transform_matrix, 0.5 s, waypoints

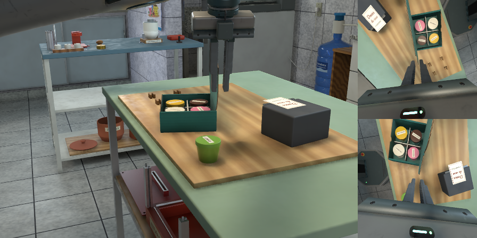R 672 -81 152, 3 19 -98, 99 -16 0, 16. L 722 175 223, 0 0 -100, -98 21 0, 16. Base. Camera 403 -947 377, 18 93 -32, 98 -20 -2
right matrix: 0.155 0.987 0.027 0.672 0.970 -0.158 0.185 -0.081 0.187 -0.002 -0.982 0.152; gripper: 0.016
left matrix: -0.209 -0.978 -0.001 0.722 -0.978 0.209 -0.002 0.175 0.002 0.001 -1.000 0.223; gripper: 0.016
base: 0.000 0.000 0.000

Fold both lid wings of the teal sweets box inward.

right matrix: 0.180 0.983 0.029 0.677 0.966 -0.182 0.184 -0.056 0.187 -0.005 -0.982 0.152
left matrix: -0.192 -0.981 -0.002 0.722 -0.981 0.192 -0.002 0.174 0.003 0.002 -1.000 0.190
